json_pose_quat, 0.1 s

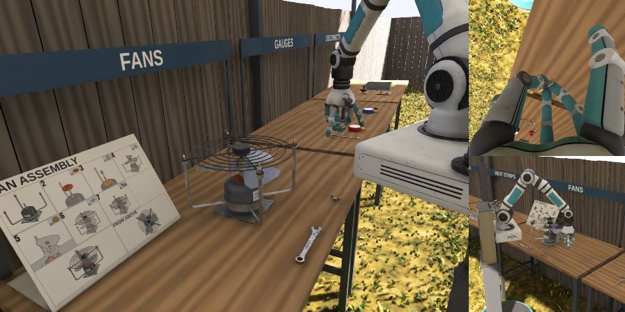R 518 -194 184, 0 -1 -100, 100 -2 0, 10, tips 0 -13 146, 94 -30 143, 7 10 146, -8 11 146, -94 -31 142. Base. Camera -226 779 526, 78 -51 -35, -57 -82 -6
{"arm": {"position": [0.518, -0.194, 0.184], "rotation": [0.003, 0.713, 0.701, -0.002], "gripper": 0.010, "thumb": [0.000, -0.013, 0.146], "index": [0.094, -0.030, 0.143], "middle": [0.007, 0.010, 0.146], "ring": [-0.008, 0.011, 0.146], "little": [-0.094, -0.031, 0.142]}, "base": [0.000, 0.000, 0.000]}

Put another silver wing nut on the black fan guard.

{"arm": {"position": [0.513, -0.163, 0.226], "rotation": [0.001, 0.737, 0.675, 0.002], "gripper": 0.000, "thumb": [0.000, -0.007, 0.143], "index": [0.090, -0.029, 0.145], "middle": [0.005, 0.007, 0.144], "ring": [-0.005, 0.006, 0.143], "little": [-0.090, -0.029, 0.145]}}
